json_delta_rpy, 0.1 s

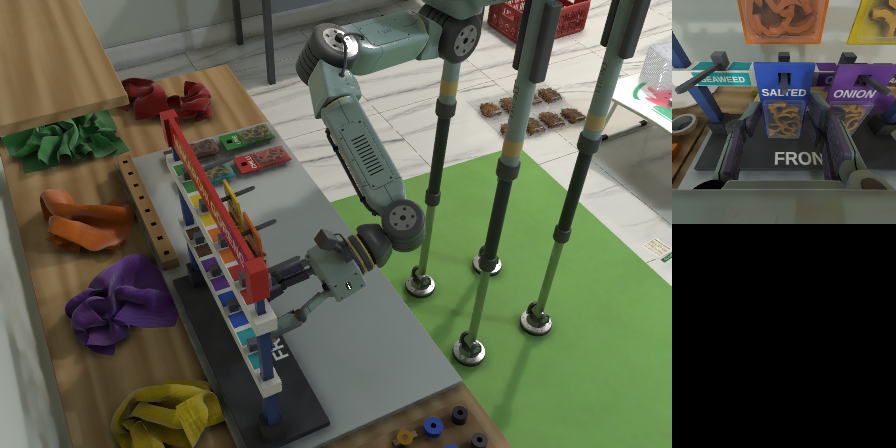R 812 473 902, 95 3 -32, 3 -100 0, 57. Base. Camera 1017 1165 1742, -31 -67 -68, -91 41 0

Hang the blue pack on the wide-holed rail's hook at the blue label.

{"arm": {"grip": 0.60}}
